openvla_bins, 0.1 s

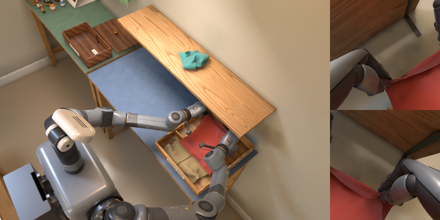R 343 119 1443, 41 -7 91, 54 -78 -31, 0, tips 13 39 124, 24 48 124, 6 52 125, -13 47 121. L 233 12 1517, 61 15 77, -60 73 33, 0, tips 14 -42 123, 24 -49 125, 6 -51 126, -13 -48 121. Base. Camera 2259, 5 -57 -82

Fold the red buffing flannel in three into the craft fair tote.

129 129 130 127 127 129 0 128 128 128 128 128 128 128 128 128 128 128 128 129 128 129 128 128 128 0 128 128 128 128 128 128 128 128 128 128 128 128 128 128 128
